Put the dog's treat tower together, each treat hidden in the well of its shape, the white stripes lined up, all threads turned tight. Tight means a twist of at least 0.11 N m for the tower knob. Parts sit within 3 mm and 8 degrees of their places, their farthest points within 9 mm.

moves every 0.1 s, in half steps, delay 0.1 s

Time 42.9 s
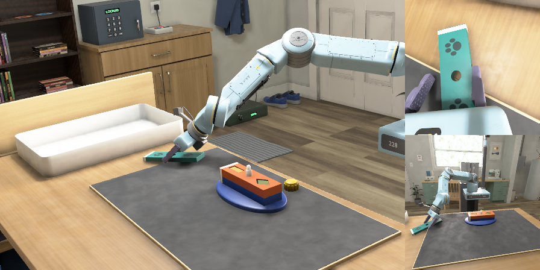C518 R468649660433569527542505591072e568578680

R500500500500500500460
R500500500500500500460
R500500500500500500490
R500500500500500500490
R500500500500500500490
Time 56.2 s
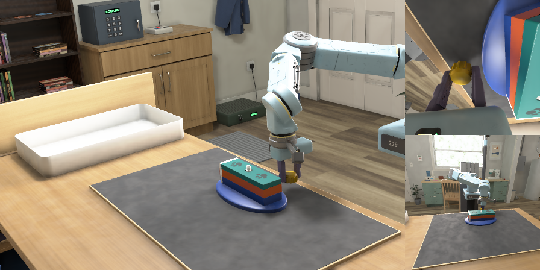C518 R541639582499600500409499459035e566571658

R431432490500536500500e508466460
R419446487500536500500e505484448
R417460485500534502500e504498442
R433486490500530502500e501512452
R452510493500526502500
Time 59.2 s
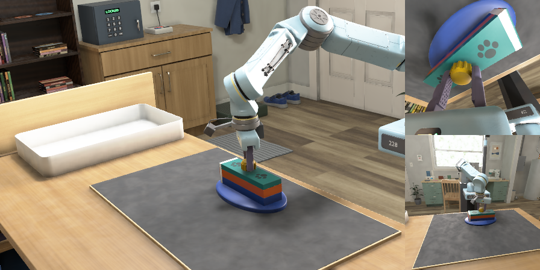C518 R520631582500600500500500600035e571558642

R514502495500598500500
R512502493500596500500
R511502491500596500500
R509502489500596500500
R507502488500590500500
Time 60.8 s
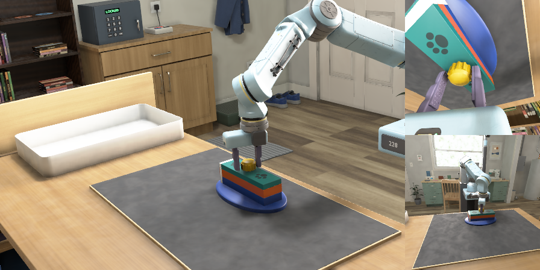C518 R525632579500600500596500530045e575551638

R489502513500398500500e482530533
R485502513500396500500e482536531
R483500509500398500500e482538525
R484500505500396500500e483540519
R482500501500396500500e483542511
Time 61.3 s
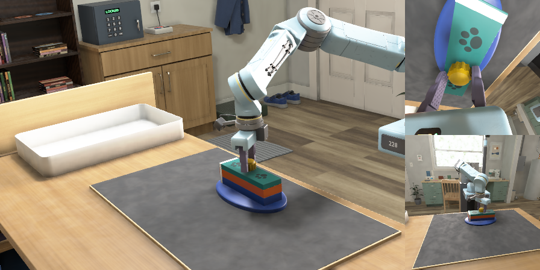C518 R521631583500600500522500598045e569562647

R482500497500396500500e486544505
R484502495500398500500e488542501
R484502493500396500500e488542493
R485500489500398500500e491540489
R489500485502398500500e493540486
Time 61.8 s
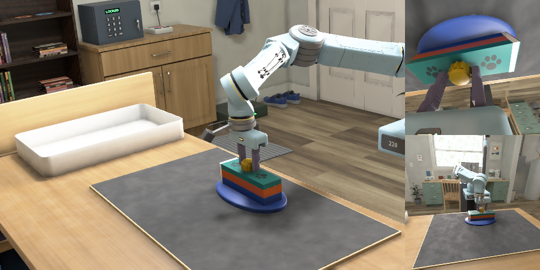C518 R517631582500600499438500578045e566572647

R491500483502396500500e495536482
R495502482500396500500e495534482
R499502480500396500500e497530482
R503500482500396500500e497528484
R505500482500398500500e499530488
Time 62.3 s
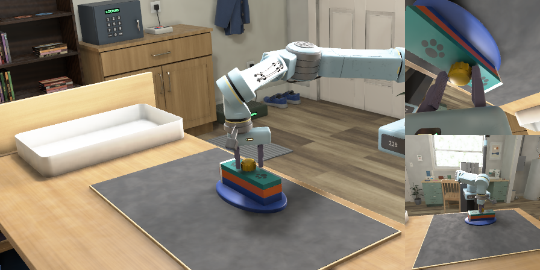C518 R515631577500600499402500481045e564583642

R509500485500398500500
R511500487502402500500
R513500489502408502500
R515500491500406500500
R516500495500400500500e498526506
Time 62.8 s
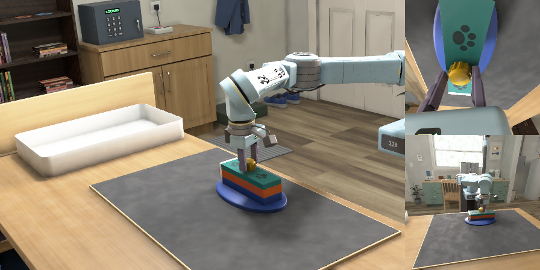C518 R518631573499600500457500410045e564589641

R516500499500400500500e498530508
R518502501500396500500e498536508
R518502505500396500500e497534510
R518500507500398500500e499530512
R513498509500408500500e499526510
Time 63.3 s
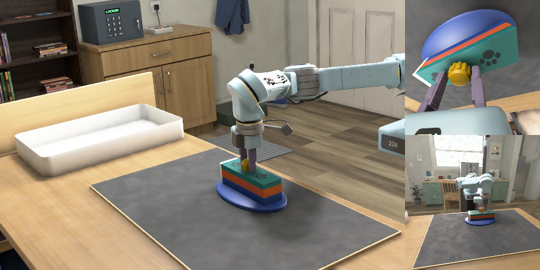C518 R522631574500600499551500414045e563598643

R505500510500428500500e500524506
R501502510500450500500e500520504
R500502506500474500485
R500500502500488500500
hold
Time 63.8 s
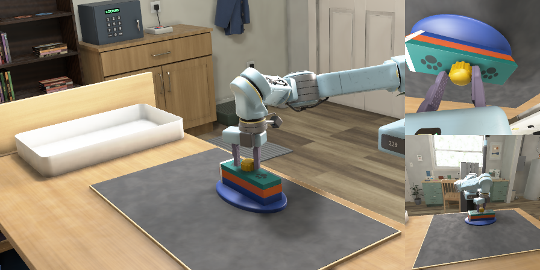C518 R524631576500600499586500449044e563602644

hold
hold
R500500500500500500493
R502500500500500500504
hold
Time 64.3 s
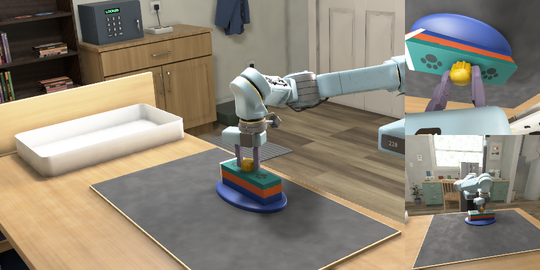C518 R524631576500600499587500451035e563602645

hold
hold
hold
R498500496500526500500
R496500494500554500500
R493500492500580500500e500474496
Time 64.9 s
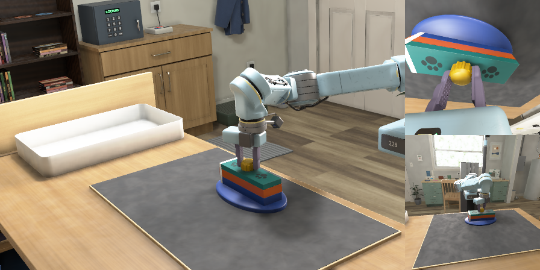C518 R523631576500600499580500439035e563601644

R489500491500598500500e501474492
R486500493500606500500
R484500497500608500500e502468494
R484500499500608500500e502470492
R486500503500608500500e502468496
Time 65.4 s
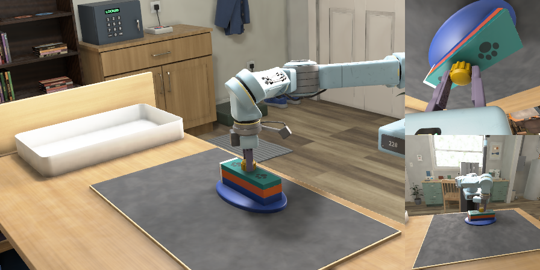C518 R520631574500600500498500400035e564593643

R486500505500608500500e502472498
R487500509500606500500e502470500
R489500511500606500500e502470502
R491500513500608500500e503472508
R495500514500608500500e503470510
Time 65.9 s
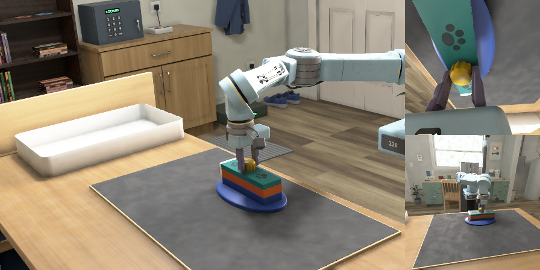C518 R516631576500600500413500450035e564584642

R497500516500606500500e503468510
R501500516500608500500e505466514
R503500516500608500500e507464514
R507500514500606500500e507464512
R509500513500610500500e509460511
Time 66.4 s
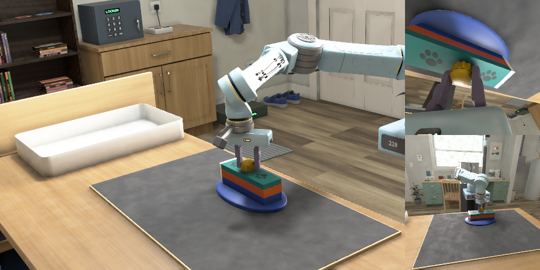C518 R516631580500600500412500547035e565576645

R511500511500608500500e511458509
R514500507500606500500e512458503
R516500505500608500500e512458499
R516500501500608500500e514458493
R516500499500608500500e517458487
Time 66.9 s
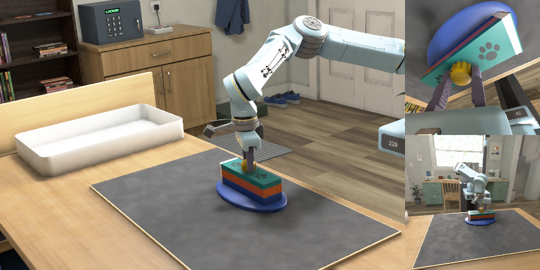C518 R520632582500600500495500600035e568564646

R514500495500608500500e519460481
R514500493500606500500e517464477
R513500489500606500500e518468471
R509500487500606500500e520470465
R507500486500604500500e520474467
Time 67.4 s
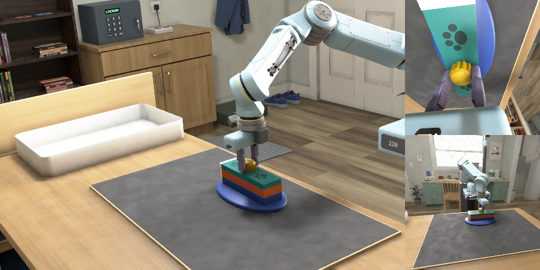C518 R524632580500600500583500556035e573554640

R503500488500582500500e514484473
R501500492500562500510e509490479
R500500496500532500509
R500498498500510500500
hold
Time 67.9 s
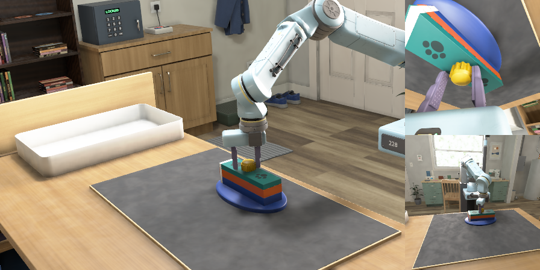C518 R525632578500600500600500501044e576550634

hold
hold
R502502504500474500500
R503502510500444500500
R499500514500420500500
R493500514500402500500
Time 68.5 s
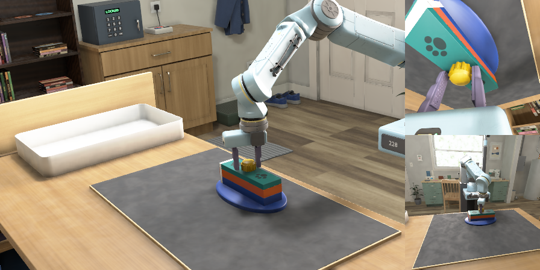C518 R525632579500600500598500522044e576550636

R489500513500394500500e480532539
R487500513500390500500e478538539
R483500511500394500500e482538531
R484500507500394500500e483538521
R482502503500392500500e483542515
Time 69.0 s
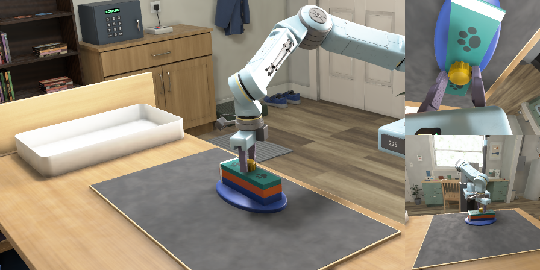C518 R522631583500600500536500593044e570559645

R480500499500390500500e483546509
R482502495500390500500e486544501
R485502491500392500500e488542495
R485500487500392500500e491544491
R487500485500392500500e491542487
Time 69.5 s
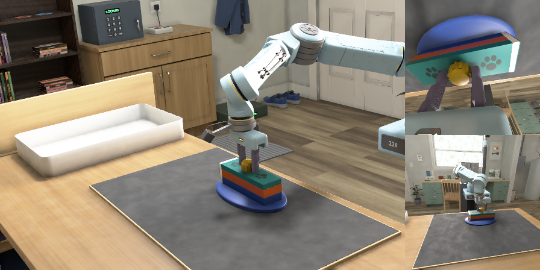C518 R517632582500600500438500578044e566570647

R493500484500392500500e493538486
R497500480502392500500e495536480
R499502480502392500500e499534484
R503502482500392500500e497534488
R507500482500390500500
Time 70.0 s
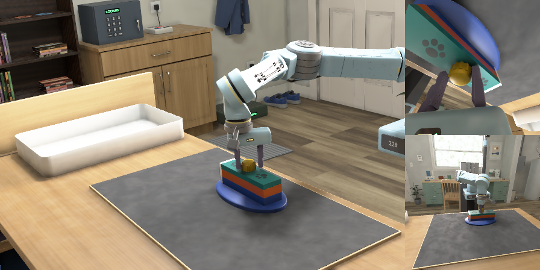C518 R515632577500600500403500477044e564583642

R509500483500392500500
R513500487500394500500e497528492
R517502491500394500500e498532502
R518500493500392502500e496530504
R518500497500390502500e496528506
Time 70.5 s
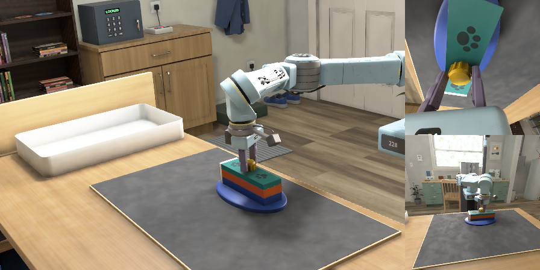C518 R518632573500600499470499405044e564591641

R518500501500394500500e498528508
R518502503502396500500e498532506
R514500505502410500500
R510500507500430500500
R506500506500456500500
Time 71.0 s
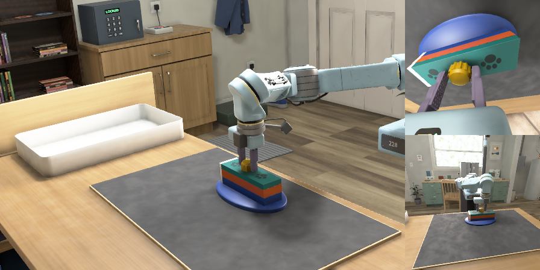C518 R522631574500600500554500416044e563597643

R500500506500478500486e500512502
R500500502500492500500
R500502500
R500500500500500500500
hold
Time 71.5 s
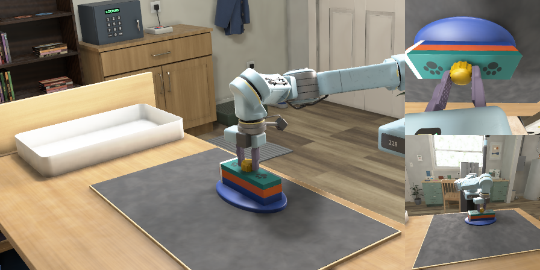C518 R523631575500600500572500430035e563599644

hold
R502500500500500500493
R502500500500500500504
hold
hold
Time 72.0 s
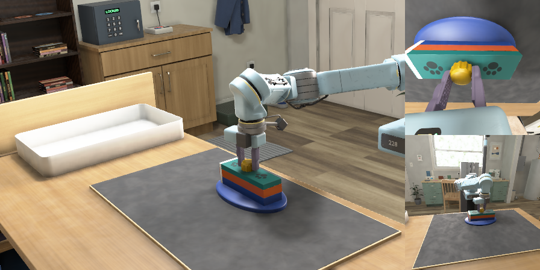C518 R523631575500600500572500430035e563599644

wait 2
R498500498500526500500
R494500496500554500500
R490500493500580500500e502480494
R486500493500600500500e503476490
R486500497500606500500e502470494
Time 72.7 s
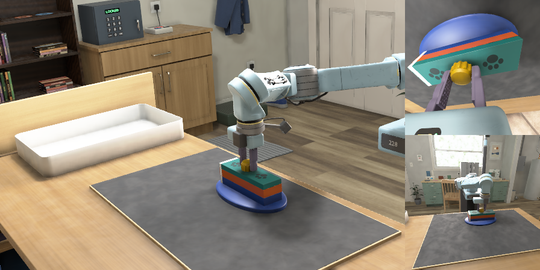C518 R521631574500600500532500405035e564594643

R484500499500608500500e504466496
R484500503500610500500e504466498
R486500505500608500500e504468500
R487500509500608500500e502474502
R489500511500608500500
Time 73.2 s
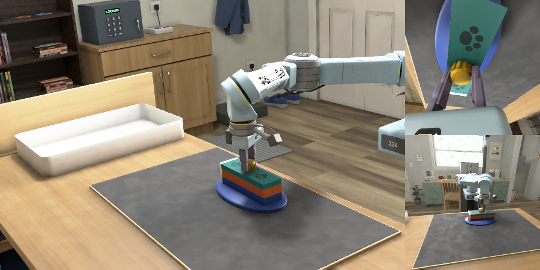C518 R517632575500600500444500417035e564587642

R491500513500610500500
R495500514500608500500e505470512
R499500516500608500500e503472514
R501500516500610500500e505466514
R505500514500606500500e507464514
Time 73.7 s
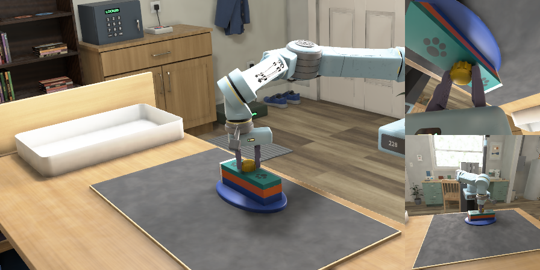C518 R516632578500600500400500507035e565579644

R507500512500608500500e509462513
R511500511500608500500e509460511
R513500509500608500500e510460507
R514500507500608500500e512458501
R516500503500608500500e514456495
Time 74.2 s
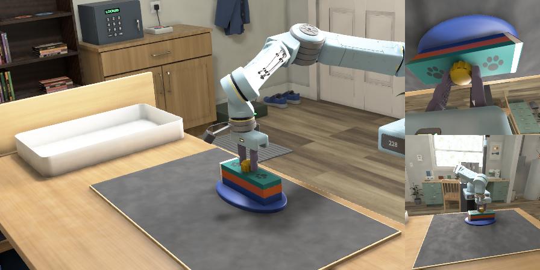C518 R519632582500600500463500593035e568566646

R516500501500610500500e517456491
R516500497500610500500e517458485
R514500493500606500500e517462479
R515500491500608500500e518464473
R511500489500608500500e520468469
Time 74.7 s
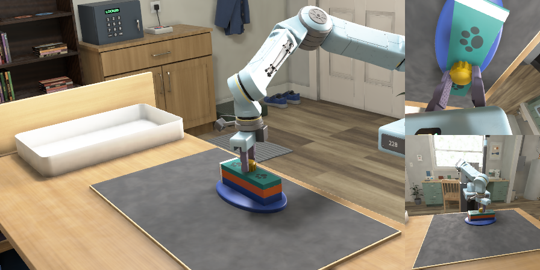C518 R523632581500600500561500579035e572555641

R509500487500604500500e518474465
R505500488500584500500
R502500492500560500510
R500500496500532500500
R500500498500510500500
